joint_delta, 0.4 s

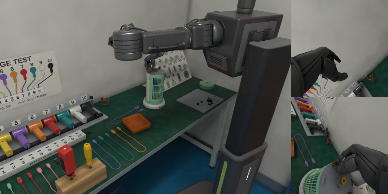R joints 87 -1 -114 74 63 -39 52, 538 150 1058, -1 0 -100, 74 67 -1, 2, tips 9 28 105, 16 48 106, 6 38 63, -9 34 57, -18 34 50. L joints 78 97 -84 130 33 -43 66, 487 387 1229, 42 4 -91, -90 -8 -42, 23, tips 13 -15 104, 13 -64 105, 6 -37 62, -8 -33 55, -18 -33 50. Torso joints 917. Base. Camera -588 836 1582, 76 -45 -48, -50 -87 2

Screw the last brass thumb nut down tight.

R500500500501499499501505t505495500i497504499m500500500r500500499l500500500 L500501500500500501500501t500500500i500500500m500500500r500500500l500500499 B500500500
